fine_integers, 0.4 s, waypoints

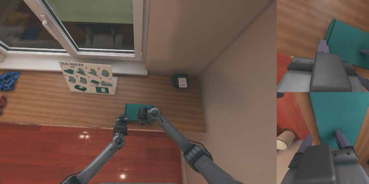R 345 -33 822, 0 0 -100, 100 -4 0, 80. L 375 122 822, 58 6 -81, 10 -99 0, 0. Base. Head 0 69. Camera 216 0 1745, 36 0 -93, 0 -100 0
34533,-3269,82207,-22680,-21690,49,7998,37514,12200,82246,-29629,-1573,-9464,0,0,0,0,12,11989

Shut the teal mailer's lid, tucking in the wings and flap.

31646,-3144,81430,-22650,-21639,147,7998,37398,12193,81977,-29616,-1573,-9391,101,-23,-1,0,33,11990
